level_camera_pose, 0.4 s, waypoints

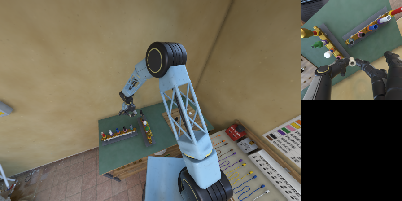R -192 796 557, -4 100 2, -95 -5 31, 11, tips 0 -17 176, 30 101 173, 0 17 178, -30 100 173. Base. Head 3 47. Camera 1103, 0 73 68, 100 0 0
R452699389496600502405495531011t500500500i500500500m500500500r500500500 B500500500 E500500

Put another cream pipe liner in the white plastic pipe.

R426700377496600503428495569000t500505498m500492497
